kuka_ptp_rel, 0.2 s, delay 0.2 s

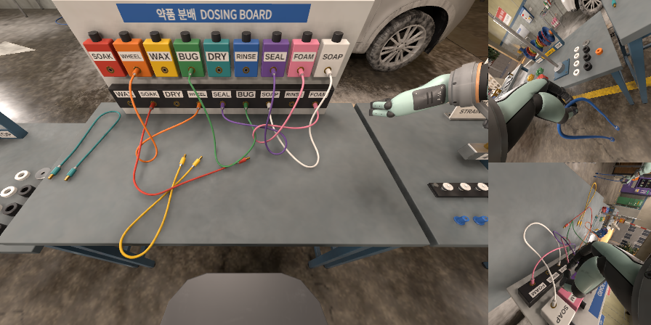R joints 93 107 -80 120 136 -42 -92, 496 -305 1076, 80 -1 -59, -18 95 -27, 0, tips 15 32 90, 16 48 92, 5 37 62. L joints -51 47 69 84 111 -79 -4, 53 742 912, -4 -3 -100, -84 -55 5, 0, tips 14 -39 102, 18 -45 101, 4 -33 90. Torso joints 216. Base. Head 0 45. Camera 152 1 1329, 59 0 -81, 0 -100 0

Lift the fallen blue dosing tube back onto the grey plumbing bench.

R: PTP_REL {A1 0.00, A2 0.02, A3 0.00, A4 -0.01, A5 0.05, A6 -0.01, A7 -0.05}
L: PTP_REL {A1 -0.08, A2 0.09, A3 0.13, A4 -0.10, A5 0.14, A6 -0.11, A7 0.00}
